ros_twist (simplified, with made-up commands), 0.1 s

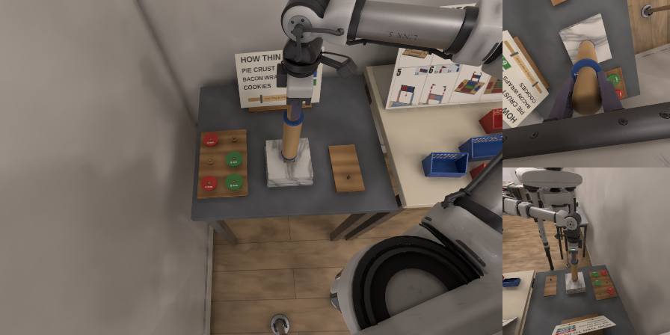R 636 -64 326, 0 -1 -100, -90 44 0, 33. Camera 306 130 809, 42 -8 -90, -35 -93 -8

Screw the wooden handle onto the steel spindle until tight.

twist: {linear: {x: 0.000, y: 0.000, z: 0.000}, angular: {x: 0.00, y: 0.00, z: 0.00}}
gripper: {position: 0.050}
